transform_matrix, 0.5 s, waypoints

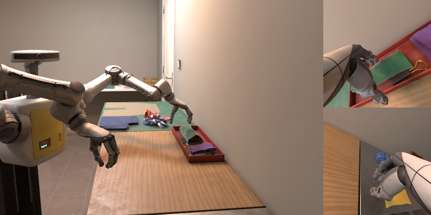R 536 -231 183, 17 0 -99, 99 0 17, 22, tips 15 32 134, 25 69 135, 7 70 135, -12 70 132. L 582 582 125, 0 0 -100, -88 -48 0, 94, tips 10 4 134, 25 -106 136, 7 -106 135, -11 -107 131. Base. Camera 997 -1060 571, -30 93 -21, 95 31 1
right matrix: -0.002 0.986 0.168 0.536 1.000 0.001 0.004 -0.231 0.004 0.168 -0.986 0.183; gripper: 0.022; thumb: 0.015 0.032 0.134; index: 0.025 0.069 0.135; middle: 0.007 0.070 0.135; ring: -0.012 0.070 0.132
left matrix: 0.480 -0.877 -0.001 0.582 -0.877 -0.480 -0.004 0.582 0.003 0.003 -1.000 0.125; gripper: 0.094; thumb: 0.010 0.004 0.134; index: 0.025 -0.106 0.136; middle: 0.007 -0.106 0.135; ring: -0.011 -0.107 0.131
base: 0.000 0.000 0.000

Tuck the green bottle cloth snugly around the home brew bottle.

right matrix: -0.002 0.986 0.169 0.536 1.000 0.001 0.006 -0.232 0.005 0.169 -0.986 0.183; gripper: 0.023; thumb: 0.015 0.031 0.134; index: 0.025 0.070 0.135
left matrix: 0.486 -0.874 -0.002 0.580 -0.874 -0.486 0.001 0.582 -0.001 0.001 -1.000 0.131; thumb: 0.009 0.004 0.134; ring: -0.011 -0.106 0.131
